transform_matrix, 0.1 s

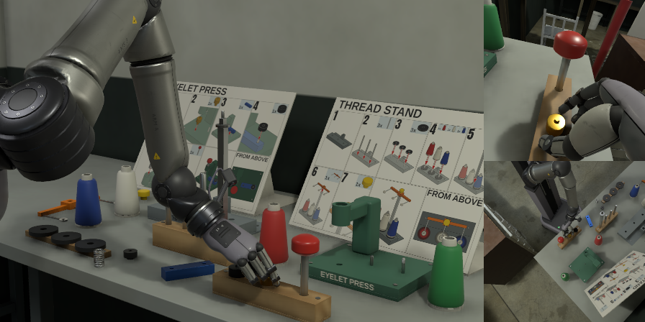R 394 -318 47, 47 -33 -82, -57 -82 0, 22, tips 13 15 104, 13 63 105, 5 37 63, -8 34 56. Base. Camera -644 -742 461, 89 40 -20, 41 -91 1
matrix: 0.672 -0.572 0.471 0.394 -0.470 -0.821 -0.326 -0.318 0.573 -0.002 -0.820 0.047; gripper: 0.022; thumb: 0.013 0.015 0.104; index: 0.013 0.063 0.105; middle: 0.005 0.037 0.063; ring: -0.008 0.034 0.056
base: 0.000 0.000 0.000

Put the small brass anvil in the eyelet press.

gripper: 0.015; thumb: 0.013 0.021 0.104; index: 0.013 0.059 0.105; middle: 0.005 0.036 0.063; ring: -0.008 0.034 0.055
